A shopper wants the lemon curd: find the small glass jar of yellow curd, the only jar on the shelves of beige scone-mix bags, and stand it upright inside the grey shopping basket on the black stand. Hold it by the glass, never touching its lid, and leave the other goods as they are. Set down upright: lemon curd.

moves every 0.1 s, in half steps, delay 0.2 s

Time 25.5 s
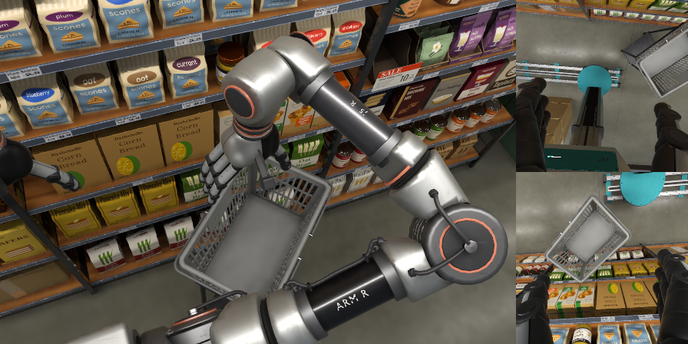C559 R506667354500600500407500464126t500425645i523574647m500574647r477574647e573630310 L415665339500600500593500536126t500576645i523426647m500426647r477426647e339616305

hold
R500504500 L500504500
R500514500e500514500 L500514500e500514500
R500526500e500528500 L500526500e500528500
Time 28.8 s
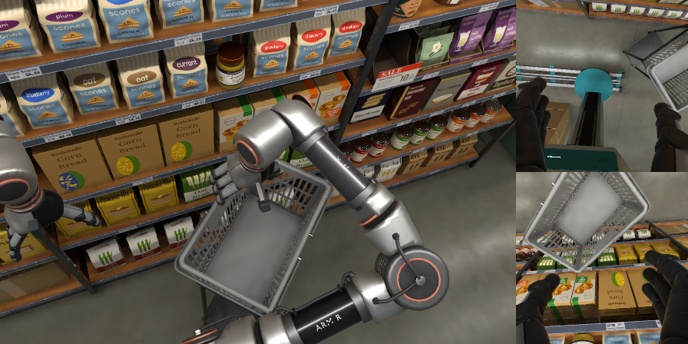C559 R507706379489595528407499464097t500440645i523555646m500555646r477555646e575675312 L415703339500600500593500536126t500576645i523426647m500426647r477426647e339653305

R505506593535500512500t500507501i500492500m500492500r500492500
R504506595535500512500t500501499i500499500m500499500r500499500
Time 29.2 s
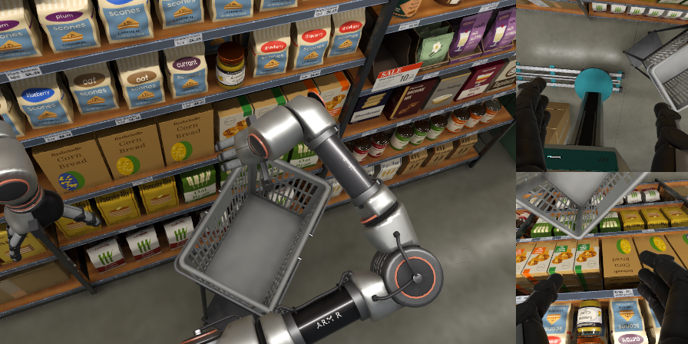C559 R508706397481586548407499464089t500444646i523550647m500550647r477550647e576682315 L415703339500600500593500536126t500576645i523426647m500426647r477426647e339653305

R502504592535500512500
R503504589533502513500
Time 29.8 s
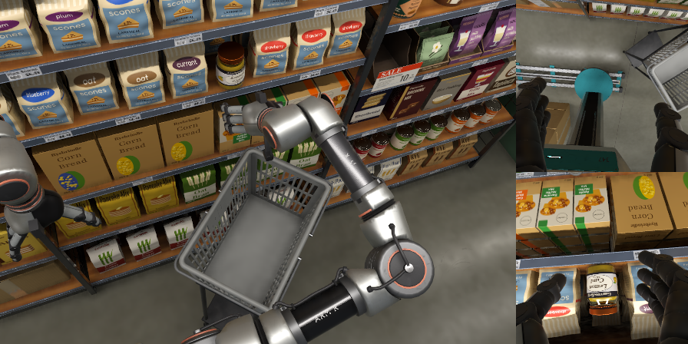C559 R508707426471562573407500464089t500446645i523552647m500552647r477552647e575685319 L415703339500600500593500536126t500576645i523426647m500426647r477426647e339653305

R500498500
hold
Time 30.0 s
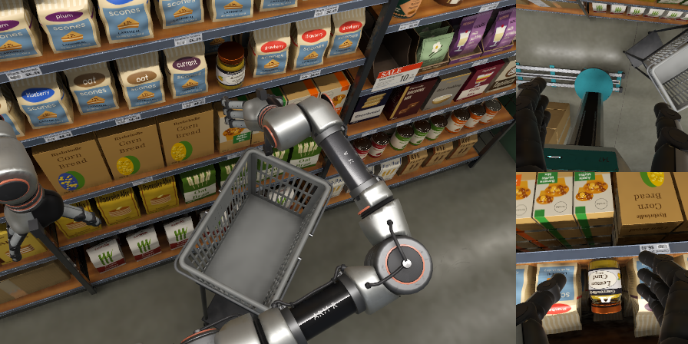C559 R508708428471559575407500464089t500446645i523552647m500552647r477552647e575686319 L415703339500600500593500536126t500576645i523426647m500426647r477426647e339653305

R497500503
R490504523
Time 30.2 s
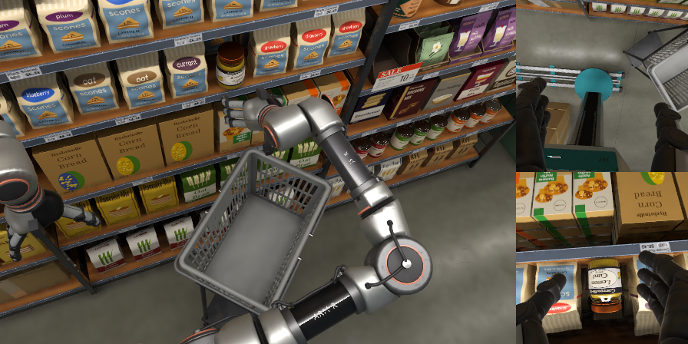C559 R508707428471559575407500464089t500446645i523552647m500552647r477552647e575686319 L415703339500600500593500536126t500576645i523426647m500426647r477426647e339653305

R480508547
R474510558502500499500
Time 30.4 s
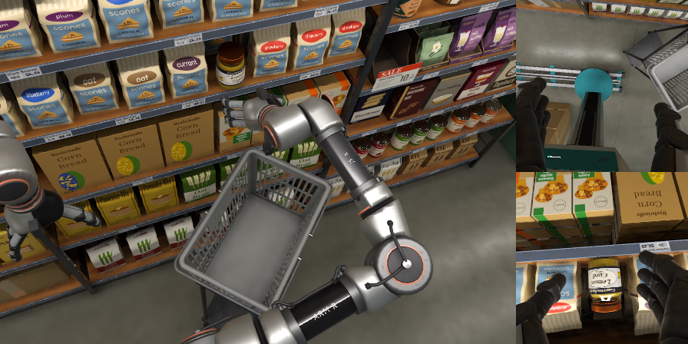C559 R508707429471559575407500464089t500446645i523552647m500552647r477552647e573682320 L415703339500600500593500536126t500576645i523426647m500426647r477426647e339653305

R472508560
R477504556
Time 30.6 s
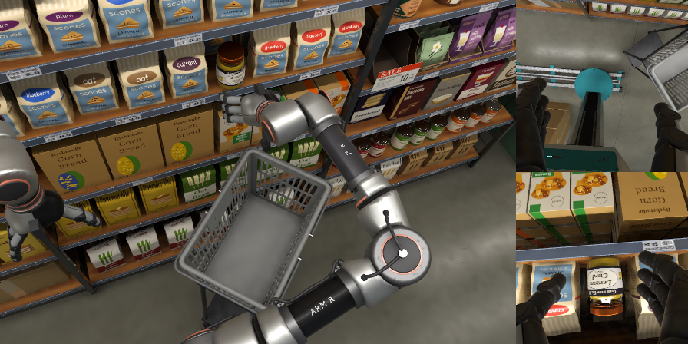C559 R506708435471559575407500464089t500446645i523552647m500552647r477552647e569674324 L415703339500600500593500536126t500576645i523426647m500426647r477426647e339653305

R479500551
R481500550
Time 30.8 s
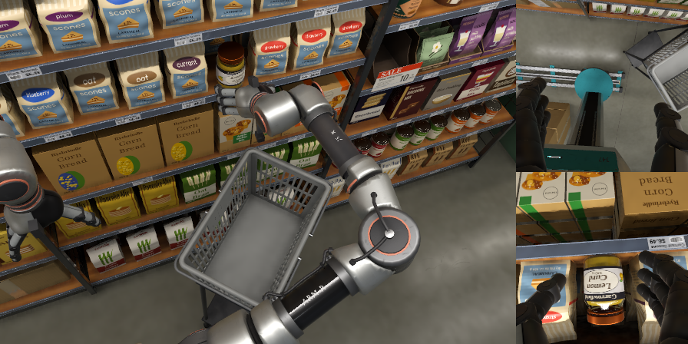C559 R502709443471559575407500464089t500446645i523552647m500552647r477552647e564670329 L415703339500600500593500536126t500576645i523426647m500426647r477426647e339653305

R481500549
R482500546
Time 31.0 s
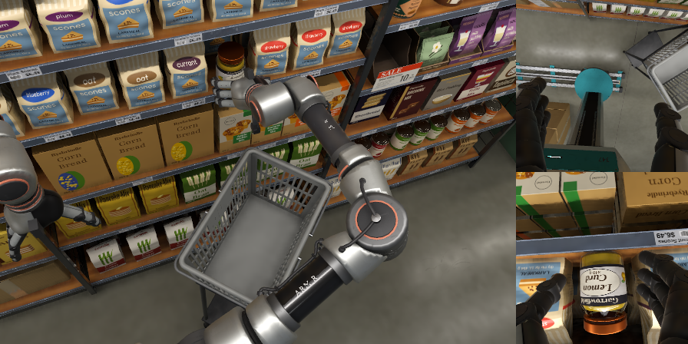C559 R500709447471559575407500464089t500446645i523552647m500552647r477552647e559668334 L415703339500600500593500536126t500576645i523426647m500426647r477426647e339653305

R485500538
R492500523
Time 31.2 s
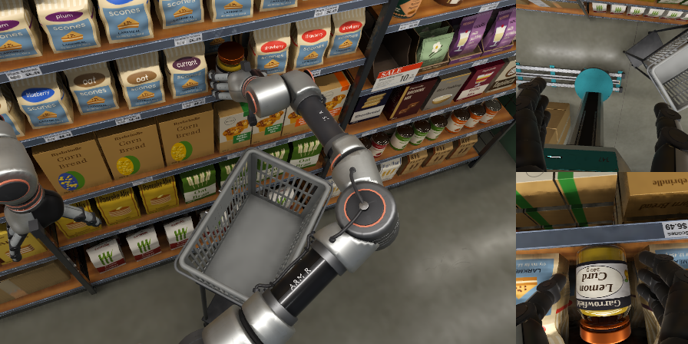C559 R498709453471559575407500464089t500446645i523552647m500552647r477552647e556667338 L415703339500600500593500536126t500576645i523426647m500426647r477426647e339653305

hold
hold
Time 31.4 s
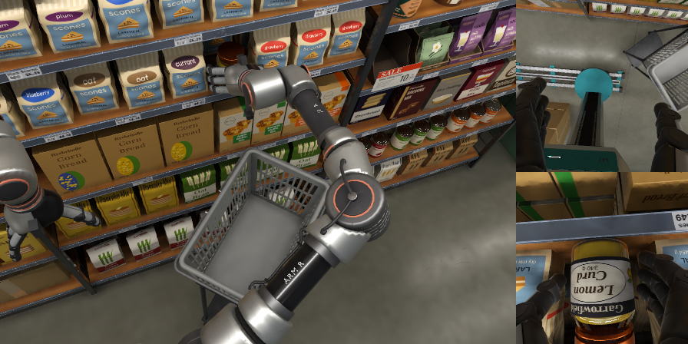C559 R497709457471559575407500464089t500446645i523552647m500552647r477551647e554667340 L415703339500600500593500536126t500576645i523426647m500426647r477426647e339653305

Rr500502500
hold
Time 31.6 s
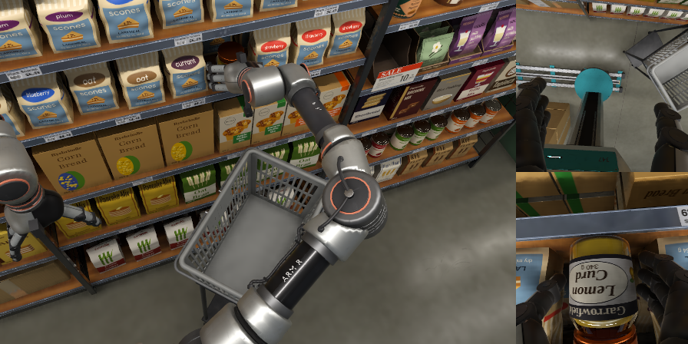C559 R497709457471559576407500464089t500446645i523552647m500552647r477551647e554667340 L415703339500600500593500536126t500576645i523426647m500426647r477426647e339653305

hold
hold
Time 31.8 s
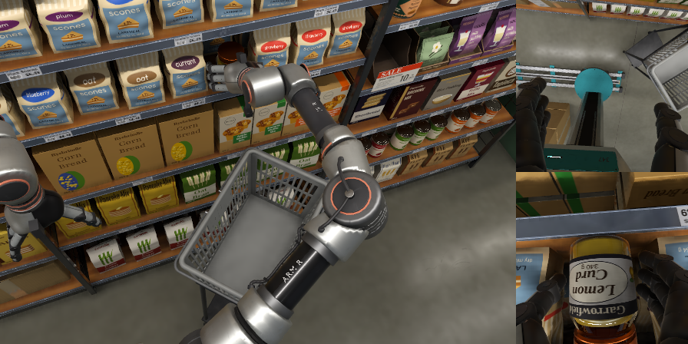C559 R497709457471559576407500464089t500446645i523552647m500552647r477551647e554667340 L415703339500600500593500536126t500576645i523426647m500426647r477426647e339653305

Rr500503499
hold
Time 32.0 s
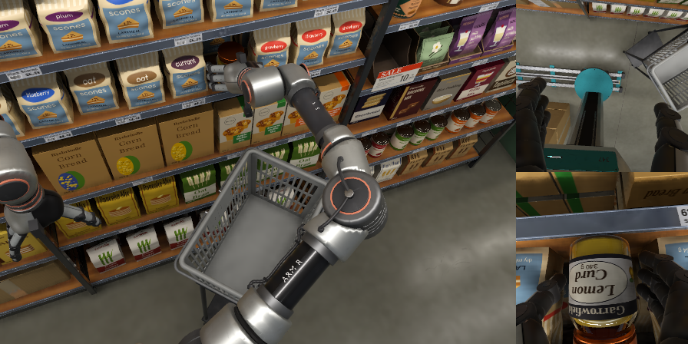C559 R497709457471559576407500464089t500446645i523552647m500552647r477552647e554667340 L415703339500600500593500536126t500576645i523426647m500426647r477426647e339653305

hold
Rt500501501i500499500m500499500r500501500
